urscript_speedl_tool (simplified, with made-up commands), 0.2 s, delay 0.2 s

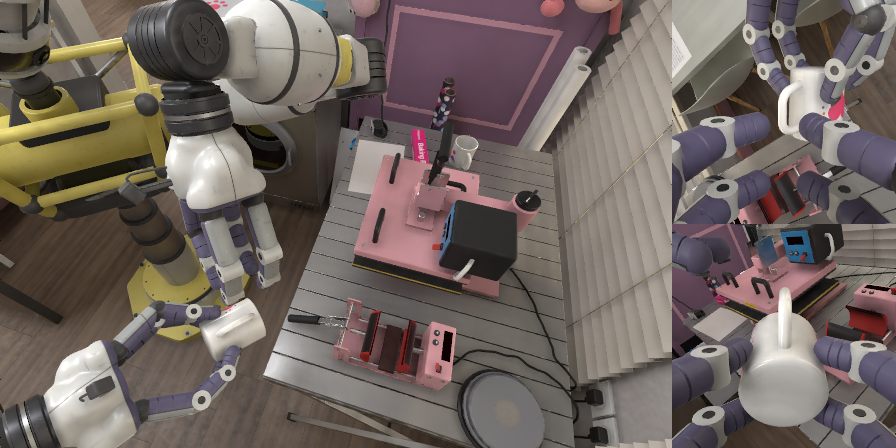R -206 643 197, 72 36 59, 51 29 -81, 52, tips 30 -39 234, 29 39 234, -29 37 233, -29 -37 233. L -145 518 259, 10 89 -45, -58 42 69, 25, tips 30 25 235, 29 -25 235, -29 -25 235, -29 25 235. Camera 949, 2 82 58, 100 -2 0

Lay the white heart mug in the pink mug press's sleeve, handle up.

right: speedl(in_tool([-0.001, 0.000, -0.003, 0.00, 0.00, 0.00]), a=5)
right: rq_move(208)
right: set_thumb([0.000, 0.000, 0.000])
right: set_index([0.000, 0.000, 0.000])
right: set_middle([0.000, 0.000, 0.000])
right: set_ring([0.000, 0.000, 0.000])
left: speedl(in_tool([0.002, 0.000, 0.002, 0.00, -0.02, 0.01]), a=5)
left: rq_move(224)
left: set_thumb([0.000, 0.000, 0.000])
left: set_index([0.000, 0.000, 0.000])
left: set_middle([0.000, 0.000, 0.000])
left: set_ring([0.000, 0.000, 0.000])
